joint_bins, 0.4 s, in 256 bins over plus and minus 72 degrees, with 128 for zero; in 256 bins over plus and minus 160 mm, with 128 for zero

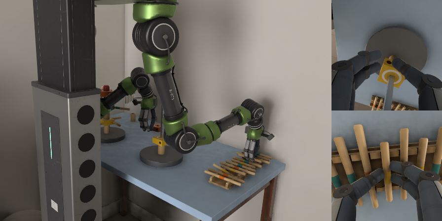R joints 19 12 96 13 -75 159, 566 -364 41, -7 -1 -100, -100 -6 7, 6, tips 0 -11 143, 12 12 145, -12 12 145. L joints -45 -11 141 -23 -105 -132, 302 23 137, -12 -15 -98, 97 19 -15, 17, tips 0 17 146, 12 -16 147, -12 -16 147. Torso joints 591. Base. Camera -634 -940 582, 71 65 -26, 69 -73 4

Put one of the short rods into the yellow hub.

130 130 138 129 116 129 0 128 128 128 128 128 128 128 128 128 131 137 121 115 137 116 34 128 128 128 128 128 128 128 128 128 128 128 128 128
